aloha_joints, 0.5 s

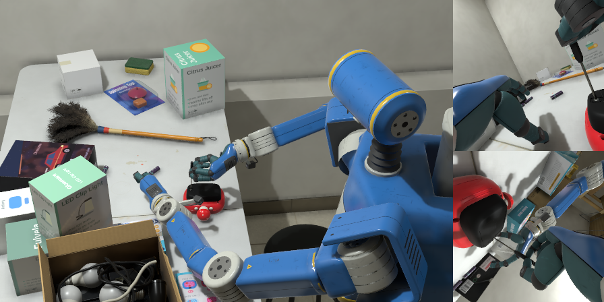R joints -15 71 -7 127 14 -5 -36, 528 -305 135, 97 -15 -18, 15 99 -2, 0, tips 17 37 106, 19 54 108, 6 45 63. L joints 63 3 -68 54 8 -9 72, 634 -290 50, 21 -62 -76, -65 49 -58, 85, tips 15 3 124, 21 -97 125, 4 -97 125. Torso joints 503. Base. Camera 262 1216 1363, 8 -79 -60, -99 -11 0
[1.104, 0.045, -1.194, 0.949, 0.136, -0.153, 1.265, 0.88, 0.015, 0.003, 0.124, 0.021, -0.097, 0.125, 0.004, -0.097, 0.125, -0.265, 1.241, -0.119, 2.217, 0.243, -0.087, -0.624, 0.00, 0.017, 0.037, 0.106, 0.019, 0.054, 0.108, 0.006, 0.045, 0.063, 0.503, 0.000, 0.000, 0.000]

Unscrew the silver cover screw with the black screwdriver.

[1.105, 0.045, -1.195, 0.948, 0.138, -0.152, 1.265, 0.88, 0.015, 0.003, 0.124, 0.021, -0.097, 0.125, 0.004, -0.097, 0.125, -0.049, 1.535, -0.408, 1.968, 0.217, 0.503, -0.478, 0.00, 0.020, 0.051, 0.099, 0.022, 0.040, 0.098, 0.006, 0.045, 0.063, 0.503, 0.000, 0.000, 0.000]
